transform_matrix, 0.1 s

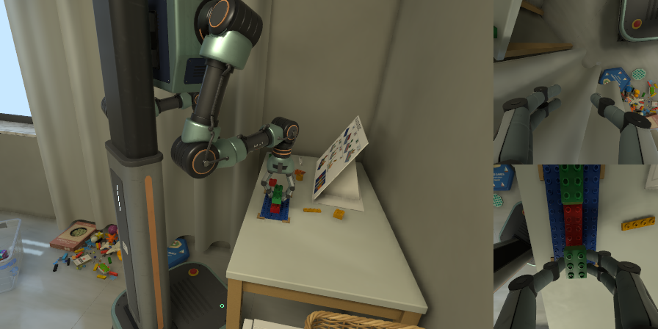R 283 -232 75, 1 0 -100, 66 -75 1, 25, tips 0 -22 145, 12 21 146, -12 21 146. L 333 279 104, 34 9 -94, -94 13 -33, 43, tips 0 31 145, 12 -30 147, -12 -30 147. Base. Camera -383 -833 569, 60 69 -40, 77 -63 6
right matrix: 0.750 0.662 0.008 0.283 0.662 -0.750 -0.002 -0.232 0.005 0.007 -1.000 0.075; gripper: 0.025; thumb: 0.000 -0.022 0.145; index: 0.012 0.021 0.146; middle: -0.012 0.021 0.146
left matrix: -0.090 -0.936 0.341 0.333 -0.988 0.127 0.088 0.279 -0.126 -0.329 -0.936 0.104; gripper: 0.043; thumb: 0.000 0.031 0.145; index: 0.012 -0.030 0.147; middle: -0.012 -0.030 0.147
base: 0.000 0.000 0.000

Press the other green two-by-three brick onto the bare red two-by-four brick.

right matrix: 0.764 0.646 0.001 0.282 0.646 -0.764 -0.002 -0.230 -0.001 0.003 -1.000 0.061; gripper: 0.011; thumb: 0.000 0.004 0.134; index: 0.012 0.001 0.139; middle: -0.012 0.001 0.139
left matrix: -0.090 -0.936 0.342 0.332 -0.988 0.127 0.089 0.278 -0.127 -0.329 -0.936 0.104; index: 0.012 -0.029 0.146; middle: -0.012 -0.030 0.146
